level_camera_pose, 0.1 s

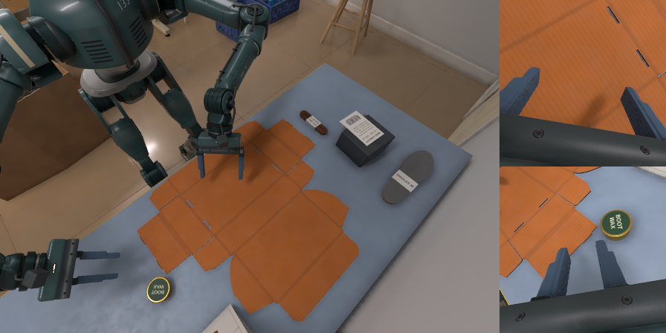R -315 595 71, 76 63 14, 10 9 -99, 33. L -88 641 326, -3 82 -57, -100 0 5, 100. Base. Camera 1476, -1 88 48, 100 1 0
R421649268576563514510509401033 L478660331497582443400500505100 B500500500

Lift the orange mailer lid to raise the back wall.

R430646272572567518520506402033
